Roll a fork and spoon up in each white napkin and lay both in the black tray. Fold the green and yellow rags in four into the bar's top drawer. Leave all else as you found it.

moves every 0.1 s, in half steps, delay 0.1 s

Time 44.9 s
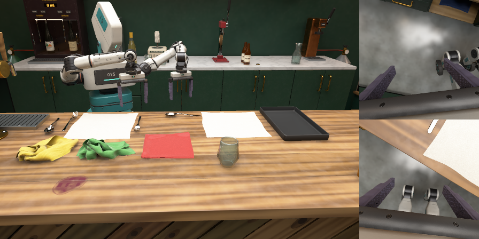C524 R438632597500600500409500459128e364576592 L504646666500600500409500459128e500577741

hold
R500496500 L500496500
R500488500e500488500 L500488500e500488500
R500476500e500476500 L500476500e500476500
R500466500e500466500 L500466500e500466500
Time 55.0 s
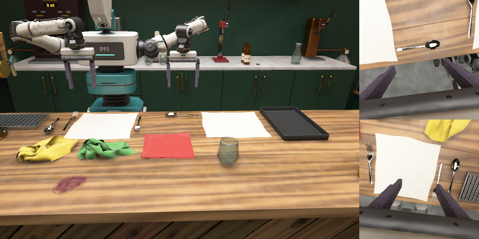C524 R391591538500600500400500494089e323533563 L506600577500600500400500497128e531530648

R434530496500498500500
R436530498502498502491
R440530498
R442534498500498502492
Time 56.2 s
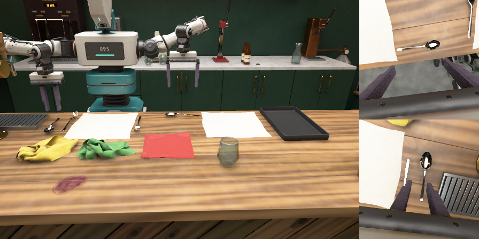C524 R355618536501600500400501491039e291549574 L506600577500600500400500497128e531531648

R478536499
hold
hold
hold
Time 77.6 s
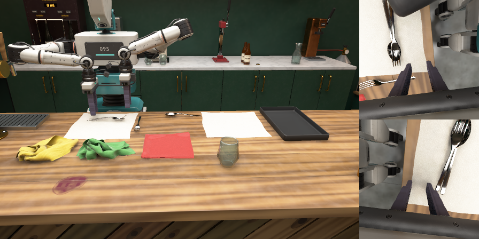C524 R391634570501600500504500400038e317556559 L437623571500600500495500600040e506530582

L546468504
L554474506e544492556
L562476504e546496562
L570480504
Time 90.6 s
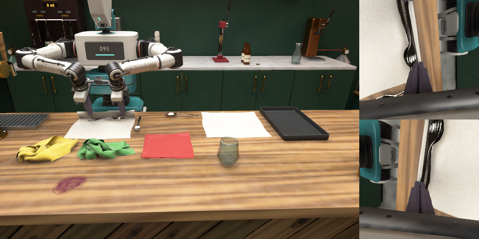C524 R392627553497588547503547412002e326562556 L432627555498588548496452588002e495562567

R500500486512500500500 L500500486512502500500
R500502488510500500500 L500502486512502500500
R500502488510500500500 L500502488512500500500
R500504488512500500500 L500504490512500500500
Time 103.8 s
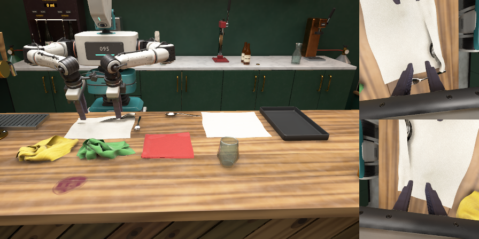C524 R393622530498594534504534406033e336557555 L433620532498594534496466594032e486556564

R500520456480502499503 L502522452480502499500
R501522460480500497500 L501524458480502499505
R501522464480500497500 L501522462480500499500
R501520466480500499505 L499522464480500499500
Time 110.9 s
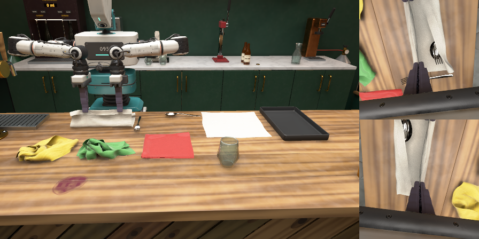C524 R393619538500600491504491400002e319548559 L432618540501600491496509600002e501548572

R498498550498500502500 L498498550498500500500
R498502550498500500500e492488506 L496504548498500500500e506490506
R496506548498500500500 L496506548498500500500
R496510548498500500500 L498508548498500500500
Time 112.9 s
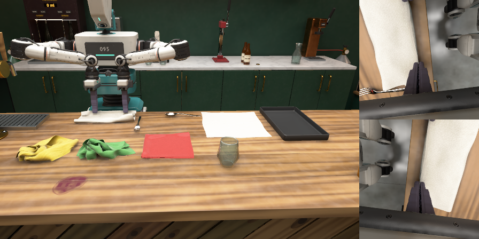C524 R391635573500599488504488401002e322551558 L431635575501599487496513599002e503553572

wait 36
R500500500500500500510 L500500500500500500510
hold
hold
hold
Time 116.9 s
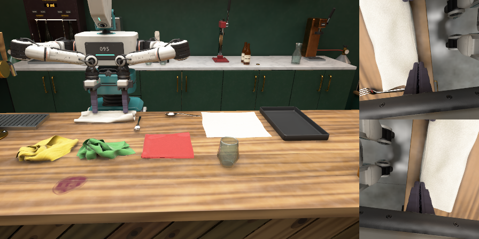C524 R391635573500599488504488401002e322551558 L431635575501599487496513599002e503553572

hold
hold
R500500500498500500512 L500500500500500500512
hold
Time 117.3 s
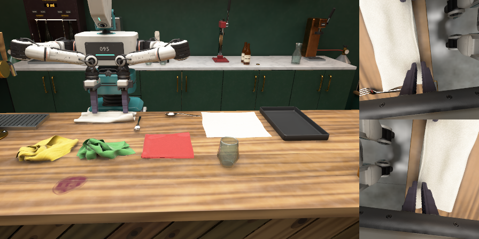C524 R391635573500599487504488401012e322551558 L431635575501599487496513599012e503553572

hold
hold
hold
R500488500502500500500 L500486500
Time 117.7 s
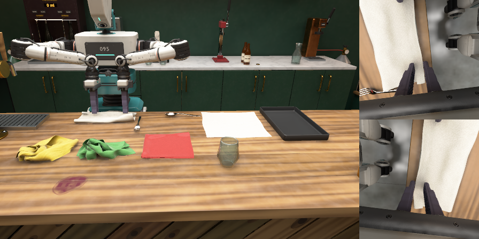C524 R391635573500599487504487401024e322551558 L431635575501599487496513599024e503553572

R500474498502500500504 L498472500500500500504
R500470496 L498470498
R500472498500500500506 L498472498502500500506
R500476498502500498500 L498476496
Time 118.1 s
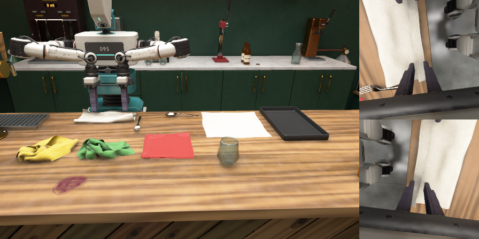C524 R391631573500599487504487401028e321549559 L431631575501599487496513599024e503550573

R500480494502498498512 L498480494502500500515
R500482486504500500500 L496480488504500500500
R501484478506500502512 L495482480504500500511
R501486468506500500500 L493484466506500500500
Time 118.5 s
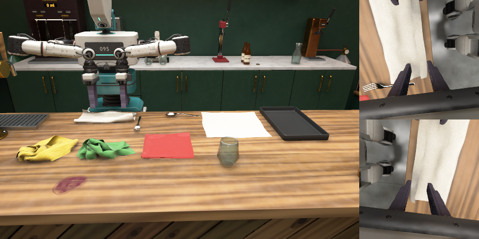C524 R391626572501599489504489401042e319547560 L430625573501599489496511599042e504548574

R501488460506500500511 L489486458506500500512
R502492456506500500500 L489490458506500500500
R501494458504500500507 L493494462506500500506
R501498464504500500500 L495498466504500500500
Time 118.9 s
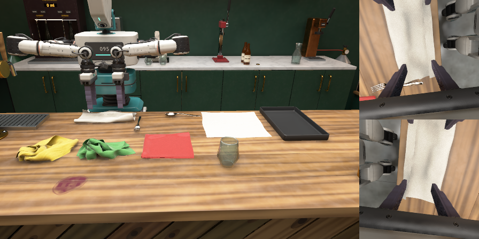C524 R391623563500600494504494400065e317548560 L428622565501600494496506600065e502548573

R501502470504500500506 L495500470504500500507
R501504472504500500500 L495500472504500500500
R501506474504500500506 L495502476504500500506
R503508476504500500500 L497504478e492498496
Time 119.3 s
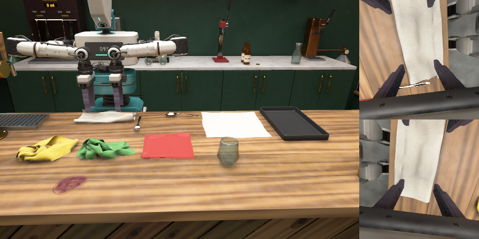C524 R391623556500600498504498400078e317549560 L427622558500600498496502600078e501549571

R501510478 L499506480502500500500
R500506488502500500500
R500502496
L500500500
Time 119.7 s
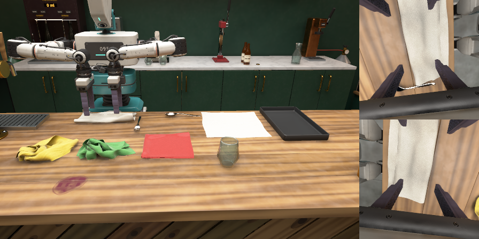C524 R392625552500600501504501400084e317551559 L427623554500600500496500600084e499549571

hold
R500502500 L500502500
R502512500 L500512498
R504522500e504502498 L500524498502500500500
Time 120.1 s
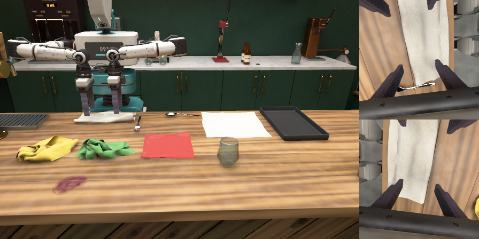C524 R392625552500600501504501400084e317551559 L427623554500600499496501600084e499549571

R504526500498500500500 L500530496
R502526498 L500530496
R502526500 L500530498
R502526500 L500530496500500502497
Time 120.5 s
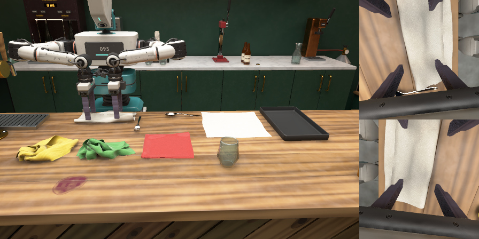C524 R393631551500600500505500400084e318553559 L427630553500600500496500600084e499552570

R504528500 L500530496
R504526500 L502528496
R502516500 L500518498
hold
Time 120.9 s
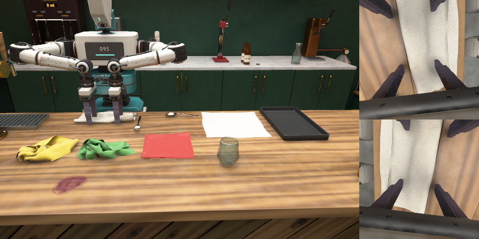C524 R393637552500600500504500400084e319556558 L427636552500600501496499600081e499556569

hold
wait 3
R500500500500502500497 L500500500500500500497
hold
hold
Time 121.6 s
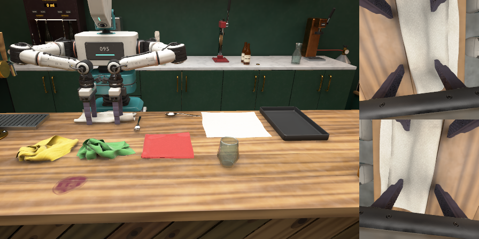C524 R393637552500600500504500400084e319556558 L427636552500600500496500600081e499557569

hold
R500500500500498500497 L500500500500500500497
hold
R500500500500500500497 L500500500500500500497
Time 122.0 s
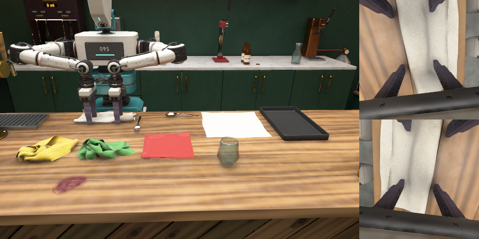C524 R393637552500600500504500400078e319556558 L427637552500600500496500600075e499557569

hold
R500500500500500500497
hold
R500500500500500500497 L500500500500500500497
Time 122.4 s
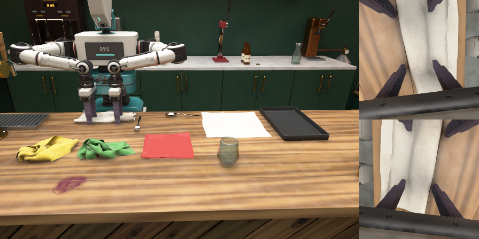C524 R393637552500600500504500400072e319556558 L427637552500600500496500600072e499557569

hold
R500500500500500500497 L500500500500500500497
hold
R500500500500500500497 L500500500500500500497
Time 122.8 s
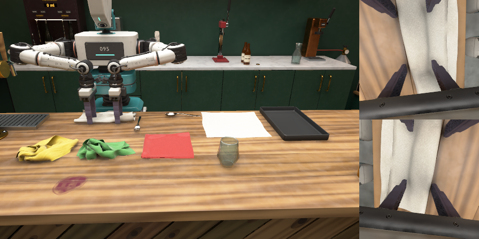C524 R393637552500600500504500400066e319556558 L427637552500600500496500600066e499557569

hold
R500500500500500500497 L500500500500500500497
hold
R500500500500500500497 L500500500500500500497
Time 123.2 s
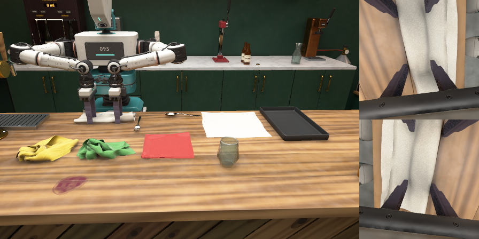C524 R393637552500600500504500400060e319557558 L427637552500600500496500600060e499557569

hold
R500500500500500500497 L500500500500500500497
hold
R500500500500500500497 L500500500500500500497
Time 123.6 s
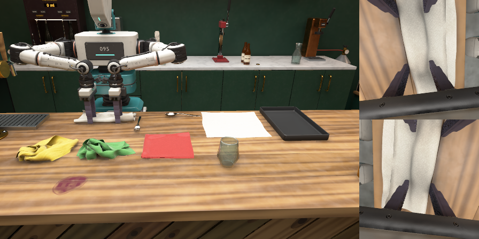C524 R393637552500600500504500400054e319557558 L427637552500600500496500600054e499557569

hold
hold
hold
R500500500500500500497 L500500500500500500497
hold
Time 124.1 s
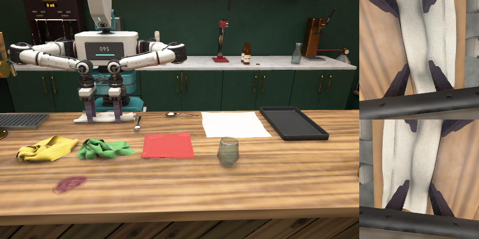C524 R393637552500600500504500400051e319556558 L427637552500600500496500600051e499557569

R500500500500500500497 L500500500500500500497
hold
R500500500500500500497 L500500500500500500497
hold
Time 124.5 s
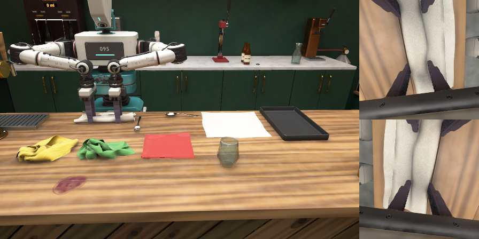C524 R393637552500600500504500400045e319556558 L427637552500600500496500600045e499557569

R500500500500500500497 L500500500500500500497
hold
hold
hold
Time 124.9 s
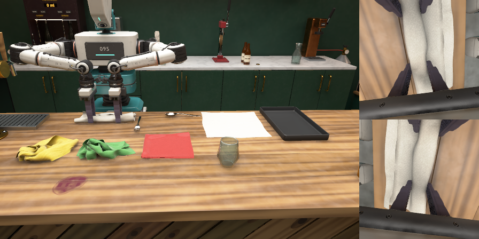C524 R393637552500600500504500400039e319556558 L427636552500600500496500600040e499556569

R500500500500500500497 L500500500500500500497
hold
R500500500500500500497 L500502500500500500497
L500502500500500500497
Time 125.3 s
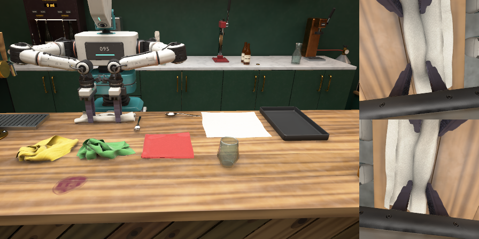C524 R393637552500600500504500400036e319556558 L427636552499600500496500600037e499556569

R500500500500500500497 L500500500500500500497
L500500500500500500497
hold
L500500500500500500497
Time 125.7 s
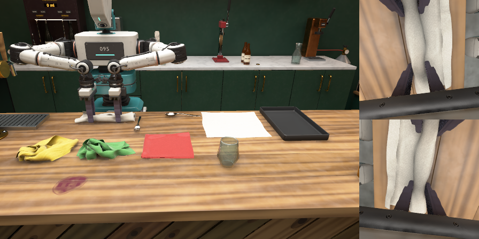C524 R393637552500600500504500400030e319556558 L427636552499600500496499600032e499557569

hold
hold
hold
hold
R500500500500500500497 L500500500500500500497
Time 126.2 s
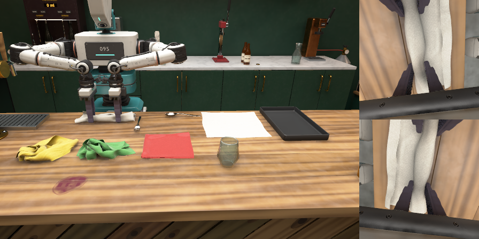C524 R393637552500600500504500400030e319556558 L427636552499600501496499600029e499557569

hold
L500500500500500500497
hold
L500502500500500500497
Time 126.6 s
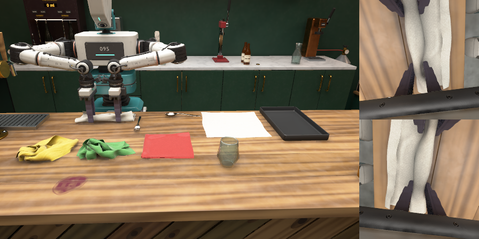C524 R393637552500600500504500400027e319556558 L427636553499600501496499600024e499556569

R500500500500500500497
L500502500500500500497
R500500500500500500497
L500500500500500500497
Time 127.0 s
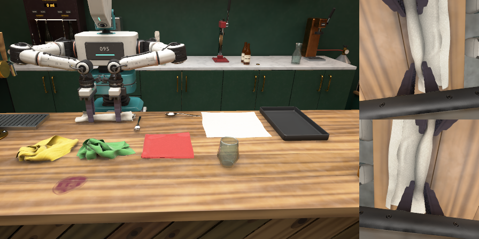C524 R393637552500600500504500400021e319556558 L426636553499600501495499600018e499557569

R500500500500500500497
L502502500500500500497
R500500498500500500497
L500502500
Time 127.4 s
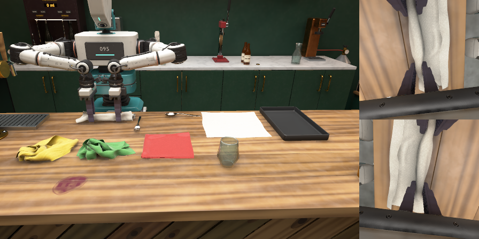C524 R393637552500600500504500400016e319556558 L427636552499600501495499600017e499557569

R500500498500500500497
hold
R500500498500500500497
hold
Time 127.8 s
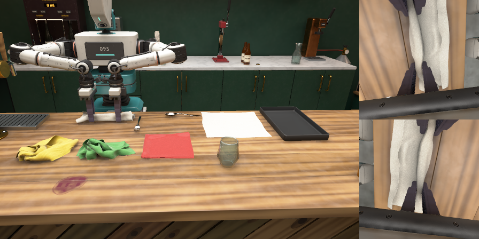C524 R393637552500600500505500400013e319557558 L427636552499600500495499600017e499557569

R500502498498502500497
hold
R500500498500500500497
hold
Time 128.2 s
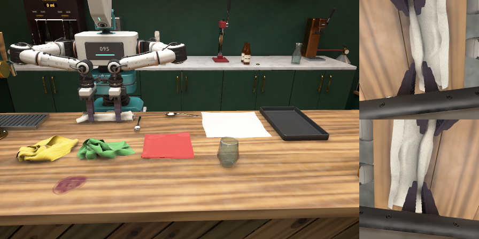C524 R393637552500600500504500400010e319557558 L427636552499600500495500600018e499557569

hold
R500492498 L500492500
R500484498498502500500 L500484500500504498500
R498478496 L500478500
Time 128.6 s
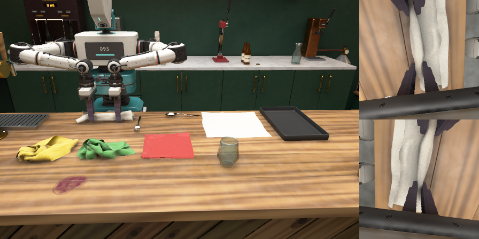C524 R393636552500600500505500400010e319556558 L427635552499600500495500600018e499556569

R498476494 L500476498
R500474492 L500474496
R500472492500504500500 L502472496
R500466490 L500466494502502500500
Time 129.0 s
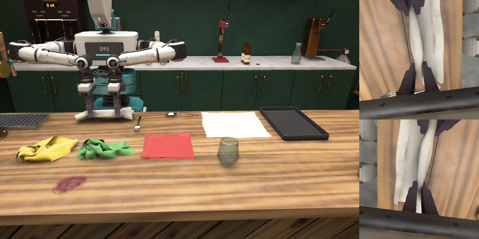C524 R393630551500600500504500400010e319554558 L427630551500600500496500600018e499554570

R498462488502502502500 L500462492504502500500
R498458486504500502500 L500460490506502498500
R501456482504502500500 L500458486506502498500
R501460480504502500500 L501460484504502500500
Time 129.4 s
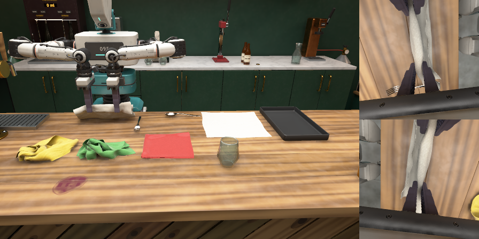C524 R393622549500600502504502400010e319551559 L427622549500600503496497600018e498551570

R501466478504502500500 L501466482504502500500
R501474474506502500500 L501472478506502500500
R499478470506500500500e512490498 L501478474508502500500e486488496
R499482466506500500500e514490498 L501484470508502500500
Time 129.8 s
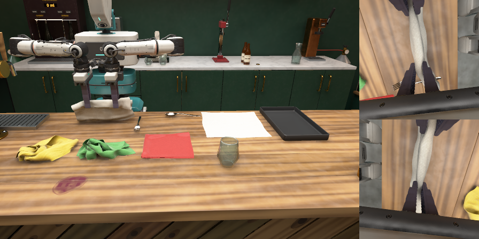C524 R394615544500600507504507400010e321549559 L427615544500600507496493600018e496548569

R501486462506502500500 L501484466508502500500
R501490458506502500500 L501488460508502500500
R499492458506502500500 L501492462508502500500
R499496472 L499496476
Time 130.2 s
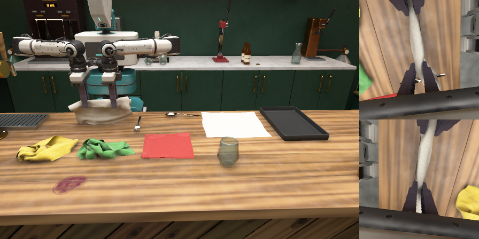C524 R394612536500599513504513401010e325548558 L427612536500599513496487599018e492547567

L500498492
R500500498
hold
hold
